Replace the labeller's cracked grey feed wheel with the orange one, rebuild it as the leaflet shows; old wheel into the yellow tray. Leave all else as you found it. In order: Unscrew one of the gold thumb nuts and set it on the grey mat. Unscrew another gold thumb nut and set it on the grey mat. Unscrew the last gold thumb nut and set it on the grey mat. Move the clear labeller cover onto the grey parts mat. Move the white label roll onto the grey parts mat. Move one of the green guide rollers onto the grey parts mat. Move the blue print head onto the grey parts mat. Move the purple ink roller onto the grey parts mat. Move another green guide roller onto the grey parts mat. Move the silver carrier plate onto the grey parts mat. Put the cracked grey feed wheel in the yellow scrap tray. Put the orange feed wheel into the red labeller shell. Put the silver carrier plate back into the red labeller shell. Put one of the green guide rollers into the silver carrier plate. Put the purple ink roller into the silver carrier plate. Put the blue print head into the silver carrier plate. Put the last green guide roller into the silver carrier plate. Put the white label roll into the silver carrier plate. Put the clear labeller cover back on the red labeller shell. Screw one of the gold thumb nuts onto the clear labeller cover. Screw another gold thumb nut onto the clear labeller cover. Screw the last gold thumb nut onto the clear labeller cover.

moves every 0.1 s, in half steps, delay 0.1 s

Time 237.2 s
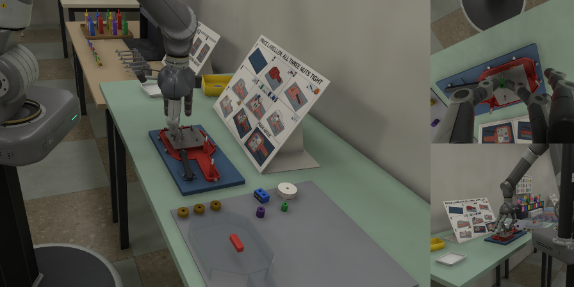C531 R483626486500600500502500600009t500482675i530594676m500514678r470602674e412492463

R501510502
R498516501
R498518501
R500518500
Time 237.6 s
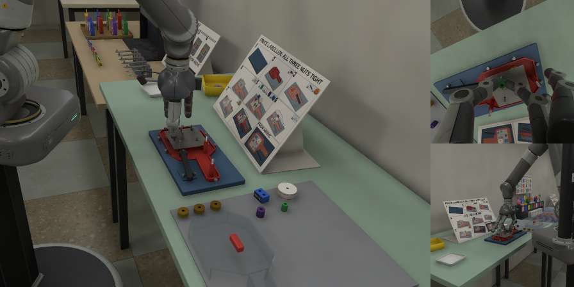C531 R483629486500600500502500600009t500482675i530594676m500514678r470602674e415493463

R500520500
R500514500
hold
hold
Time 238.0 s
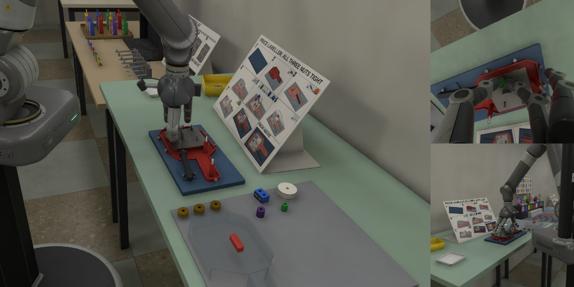C531 R483632486500600500502500600009t500482675i530594676m500514678r470602674e417494463

Rt500507498m500489496r500505497
Rt500502499m500496499r500502499
Rt500499500m500501500r500501500
Rt500498500m500502500r500499500
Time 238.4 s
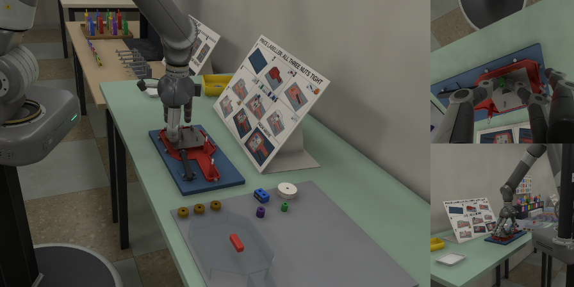C531 R483632486500600500502500600010t500481676i530594676m500515678r470603674e417493463

Rt500497500m500503500
Rt500496500m500504500r500498501
Rt500496500i500506498m500505500r500501500
Rt500498500i500514493r500509494
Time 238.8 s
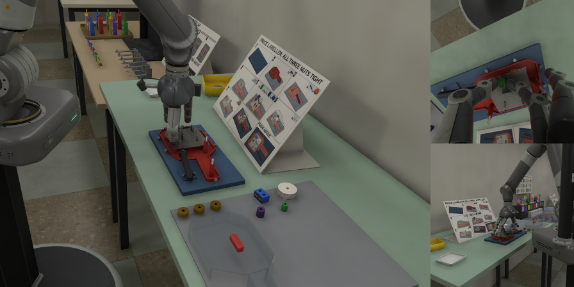C531 R483632486500600500502500600017t500478676i530594676m500518678r470601674e417493463

Ri500517491r500514491
Ri500516490r500518487
R499498498i500515489r500515488
R499488498i500513490r500507494
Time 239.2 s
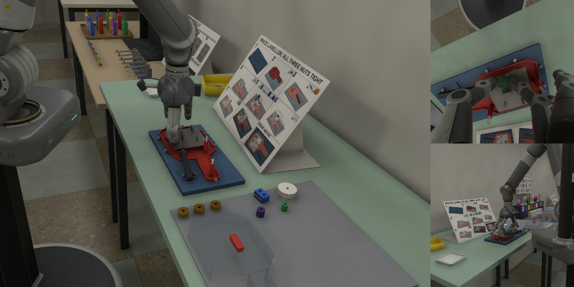C531 R483632486500600500502500600022t500477676i530612667m500521678r470616664e417493463

R500476500r500505496
R500472500r500503497
R500474500i500503498r500507494
R500484500r500505496
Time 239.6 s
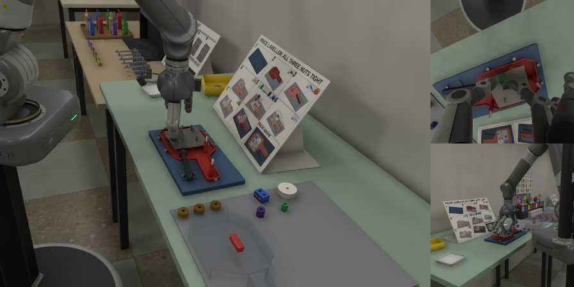C531 R483627486500600500502500600022t500477676i530623658m500521678r470619662e412492463

Ri500501499
Rr500503497
hold
R500496500t500497500m500502500
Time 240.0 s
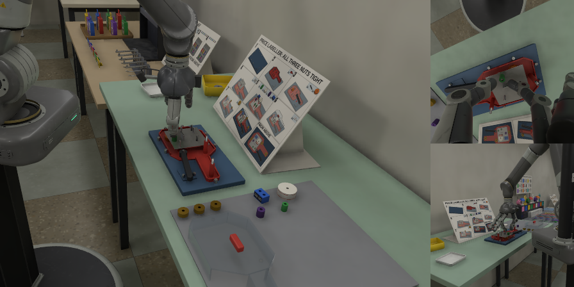C531 R483626486500600500502500600022t500477676i530624657m500521678r470624658e412492463

R503482498
R509466492500502500500
R521466474500512500500t500499500
R537476454500522500500
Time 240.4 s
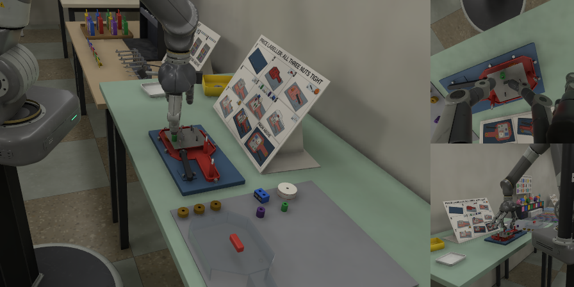C531 R484621485500600500504500600026t500474676i530624657m500523679r470624657e409491462

R557488437500536500500
R567498423500552500500
R574502413500570500500
R578500411500584500500
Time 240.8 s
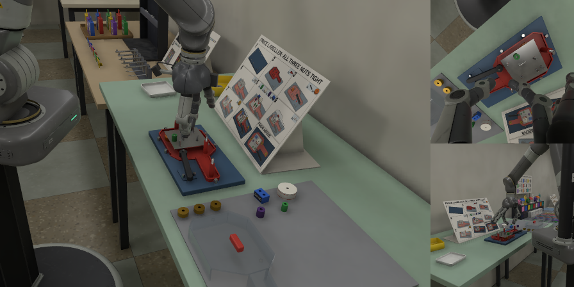C531 R497619470500600500537500593026t500474676i530624657m500523679r470624657e418494459

R578500408500592500500
R578500408499596498500
R580500410499596498500
R580500410499592498500
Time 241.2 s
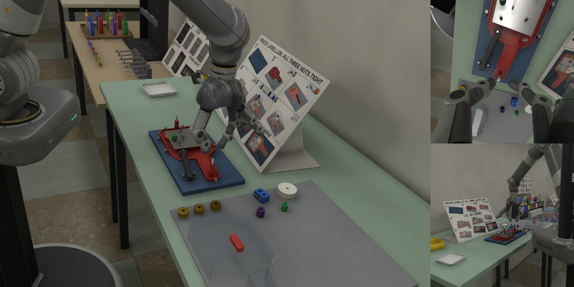C531 R515619449500600500589500545026t500474676i530624657m500523679r470624657e432500456

R578500408499580498500
R576502412499564498500
R567504423499548498500
R554512441499532498500
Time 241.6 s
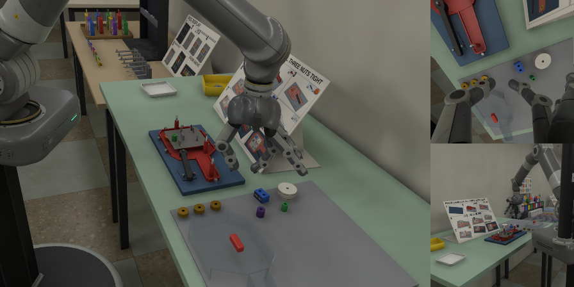C531 R532619429499600500599501489026t500474676i530624657m500523679r470624657e447510451

R536530460499518498500
R521550477e533528495
R509554492
R503546501501500497500
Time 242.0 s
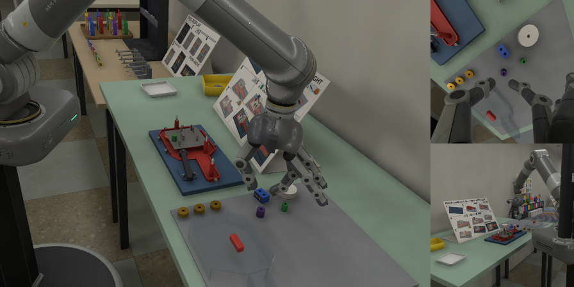C531 R539627421499600500597501477026t500474676i530624657m500523679r470624657e455517449

R498526501
hold
hold
hold
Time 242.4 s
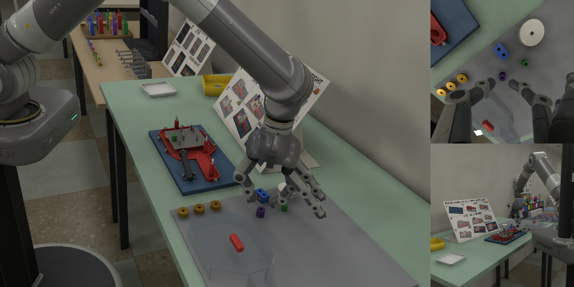C531 R539632421500600501597500477026t500474676i530624657m500523679r470624657e455518449

R500518500
R500536500
R500538500
R500530500
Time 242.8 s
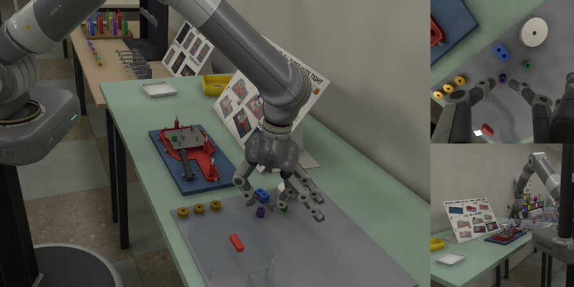C531 R539637421500600501597500477026t500474676i530624657m500523679r470624657e457520448

R500514500
R500504500
hold
hold
Rt500504500m500495500
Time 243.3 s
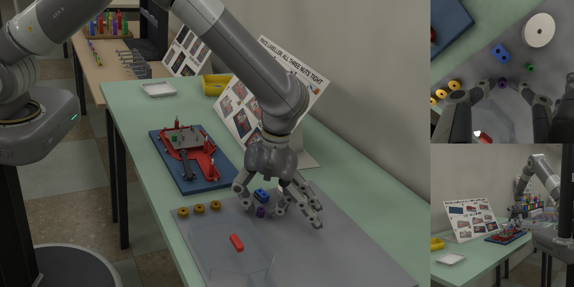C531 R539640421500600500597500477026t500474676i530624657m500523679r470624657e458520448

Rt500505500m500494500
Rt500505500m500494500
Rt500505500m500495500
Rt500501500m500497499
Rt500504499i500498502m500492497r500498502
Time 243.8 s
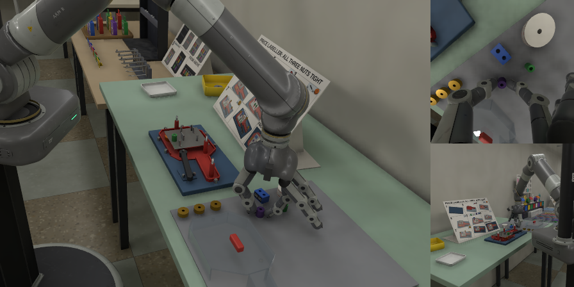C531 R539640421500600500597500477016t500479676i530624657m500518679r470624657e458520448

Rt500507497i500494505m500487494r500493506
Rt500510496i500493506m500485494
R500496500i500492506r500492506
R500478500i500492506m500486495r500492506
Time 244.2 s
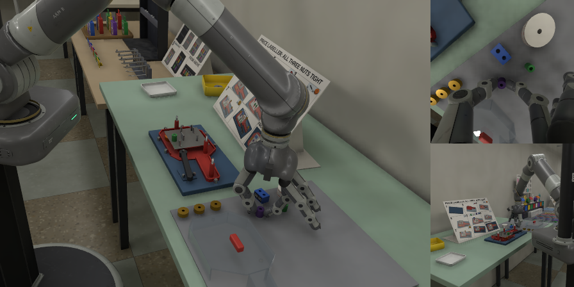C531 R539640421500600500597500477013t500480676i530619661m500516678r470619662e458520448

R500454500i500492506r500492506
R500432500i500492505r500492505
R498422504498498501500i500492505r500492505
R489430517498486501500i500492505r500492505
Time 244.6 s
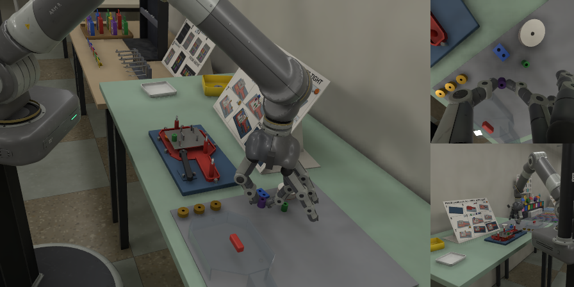C531 R539628421501600500597500477013t500480675i530610668m500516678r470609669e453515450

R477450534500470500500i500492505r500492505
R463474553501440502500i500492505r500492505
R452490570499410503500i500492504r500494503
R442498586498394501500
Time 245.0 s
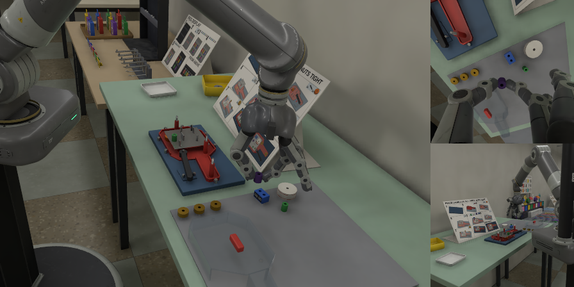C531 R532619430500600500599500513013t500480675i530601674m500516678r470600674e444507452

R433500599500388500500
R429500604501388502500t500509497i500497501r500498501
R431500603501388502500
R431500603501386502500
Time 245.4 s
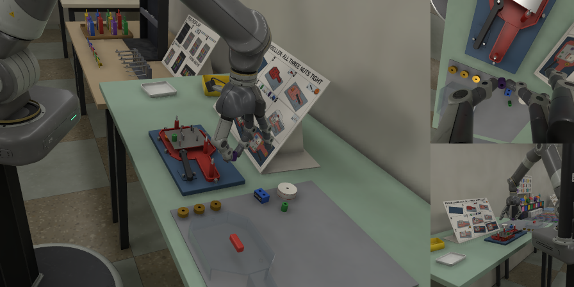C531 R518619452501600500555500584013t500480675i530595676m500516678r470597676e431499455

R429500604499388503500
R431500603499388503500
R431500603501388502500
R432500600501388502500
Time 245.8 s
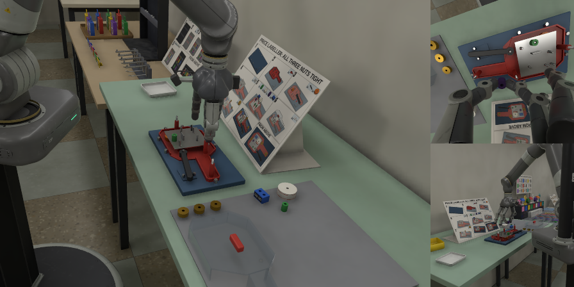C531 R502619476500600499469501595013t500480675i530594676m500516678r470596676e421495458

R435500595501392502500
R447508580501410502500
R460518560501434502500
R475532535503466501500
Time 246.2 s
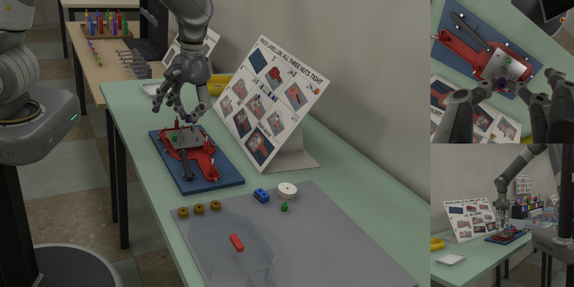C531 R489620495500600499412501548013t500480675i530594676m500516678r470596676e417493461

R489540517503490501500
R497526507
hold
hold
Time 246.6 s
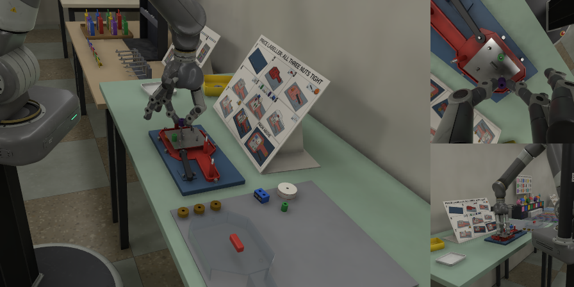C531 R487626499500600500408500539013t500480675i530594676m500516678r470596676e420494462

hold
hold
hold
R499506498
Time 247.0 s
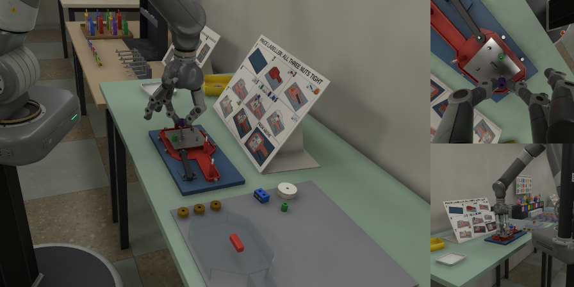C531 R487626499500600500408500539013t500480675i530594676m500516678r470596676e420494461

R497512499
R497516499
R499516498
R502520499
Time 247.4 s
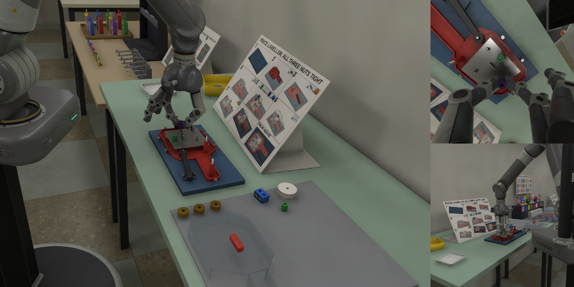C531 R486629498500600500408500539013t500480675i530594676m500516678r470596676e422495461

R500520500
R500512500
hold
hold
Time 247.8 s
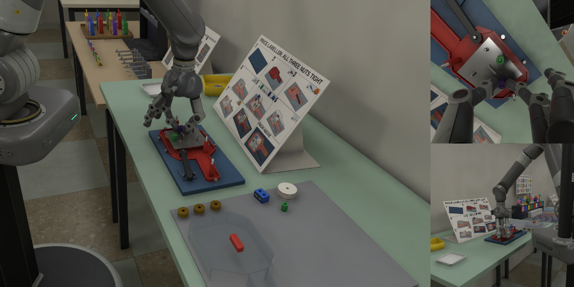C531 R487632498500600500408500539013t500480675i530594676m500516678r470596676e424496462

Rt500505498m500493497
Rt500499500m500499500
Rt500498500m500501500
Rt500497500m500503500
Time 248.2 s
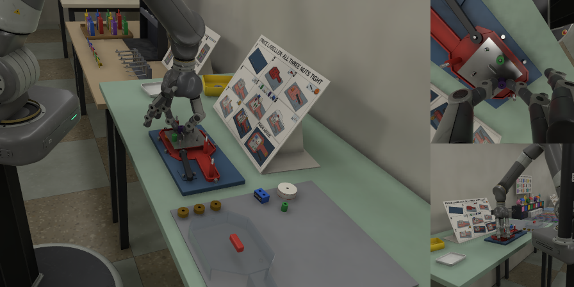C531 R487632498500600500408500539015t500479676i530594676m500517678r470596676e424496462

Rt500496500m500504500
Rm500504500
Rt500498500i500509496m500504500r500508496
Ri500519490r500517490
R500494500i500520489r500517490
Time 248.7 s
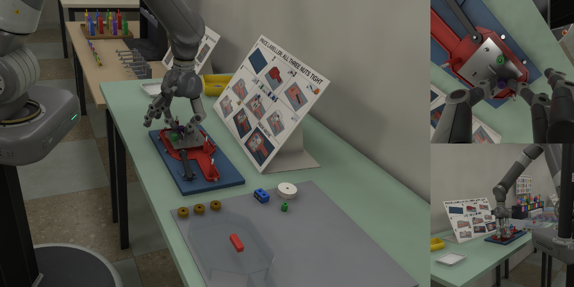C531 R487632498500600500408500539024t500475676i530598675m500522678r470599675e424496462

R500482500i500517489r500516490
R500474500i500513490r500514489
R500472500i500509492r500511491
R500478500i500506494
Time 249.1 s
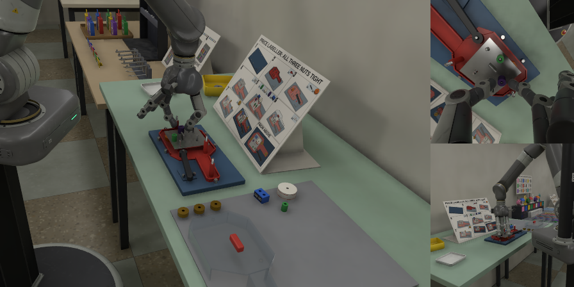C531 R486628498500600500408500539025t500475676i530619662m500523678r470619662e420494461

R500490500i500504497
hold
Rr500501499
hold
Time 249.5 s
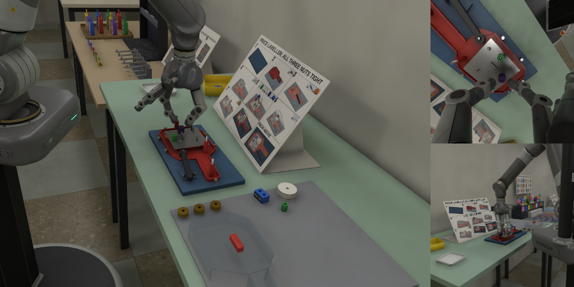C531 R487626498500600500408500539025t500475676i530625657m500523678r470624658e420494461

R500492500t500491500m500508500
R503476498m500509500
R506470494500516500500
R508476490498542501500
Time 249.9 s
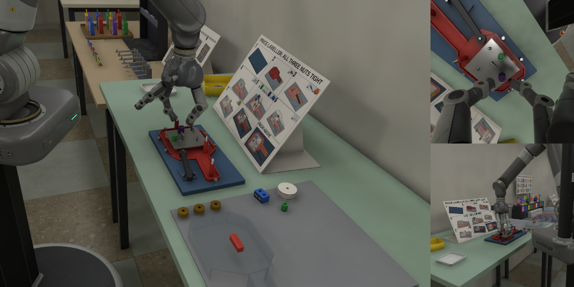C531 R487623498500600500409500541038t500469676i530625657m500530678r470625657e417493461

R513482487498568501500m500501500
R513488484500588500500
R512492482500600500500
R515496483500602500500
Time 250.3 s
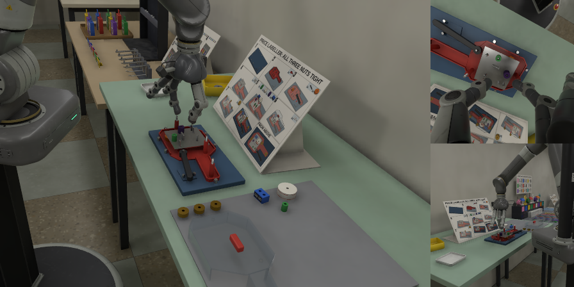C531 R490619495500600500446500584042t500466676i530625657m500532678r470625657e416493462

R518498481500604500500
R519500478500604500500
R520500475499604498500
R525500472499606498500
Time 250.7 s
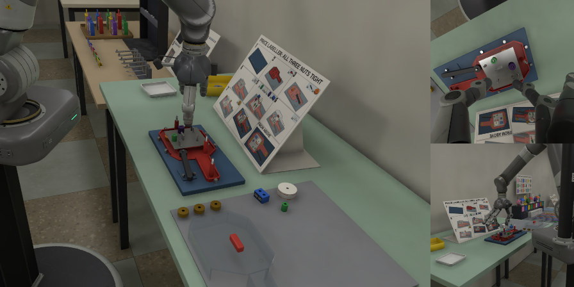C531 R494619490500600500524500597042t500466676i530625657m500532678r470625657e417493463

R528500470500606500500
R529500467500608500500
R529500467500608500500
R529500467500608500500
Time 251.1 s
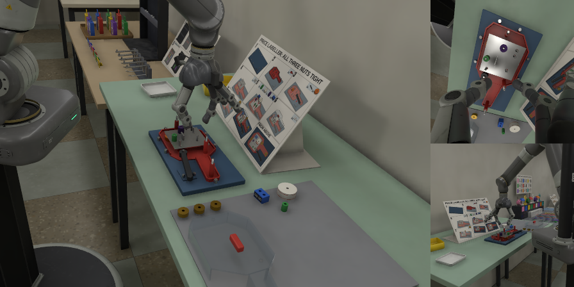C531 R500619483500600500589500546042t500466676i530625657m500532678r470625657e421495463

R530500466500608500500
R530500466499608498500
R530498469499606498500
R529500467499604498500
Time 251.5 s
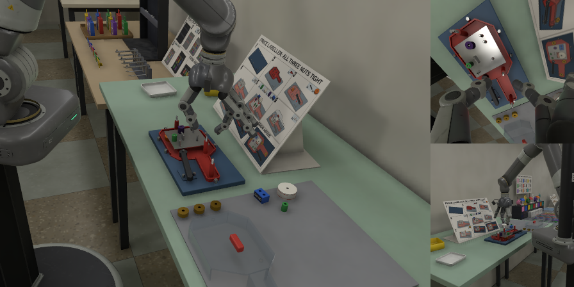C531 R506619476500600500593500464042t500466676i530625657m500532678r470625657e425496465

R530500466500594500500
R534500464500566500500
R541500454499538498500
R559500433499516498500
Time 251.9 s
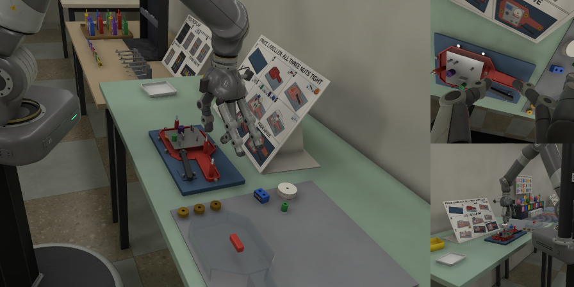C531 R514619468500600500556500417042t500466676i530625657m500532678r470625657e430499465

R576500415
R583500407
R578502411
R567504423
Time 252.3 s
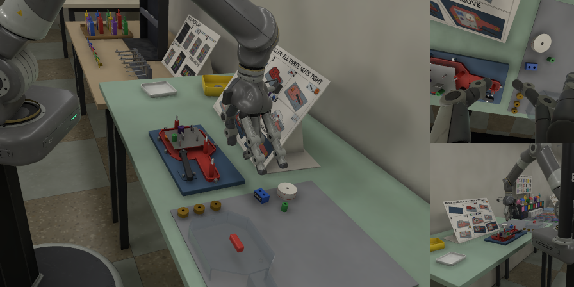C531 R530619449499600500552500415042t500466676i530625657m500532678r470625657e444507459

R553514439
R536534460
R519550478
R507554493
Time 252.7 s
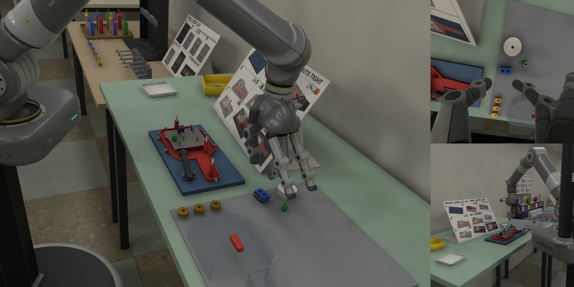C531 R541624437499600500553500415042t500466676i530625657m500532678r470625657e453515455

R502544499
R500524500
hold
hold
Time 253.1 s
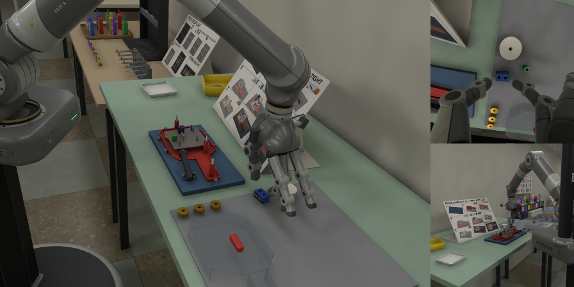C531 R541632436500600500553500415042t500466676i530625657m500532678r470625657e456517455

R498516501
R498534501
R498536501
R500528500
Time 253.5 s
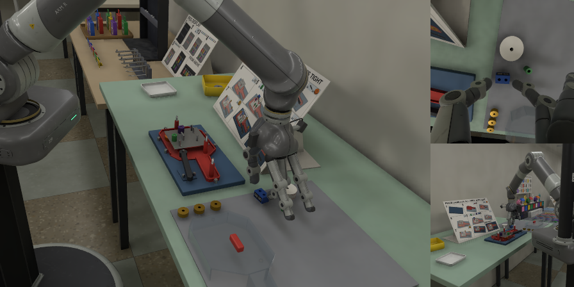C531 R541637436500600500553500415042t500466676i530625657m500532678r470625657e457519454

R500516500
hold
hold
hold
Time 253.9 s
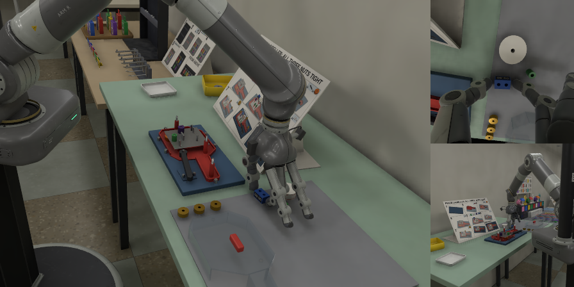C531 R541639436500600500553500415042t500466676i530625657m500532678r470625657e458520454

Rt500505500m500495500
hold
Rm500495500
Rt500505500m500494500
Rt500504500
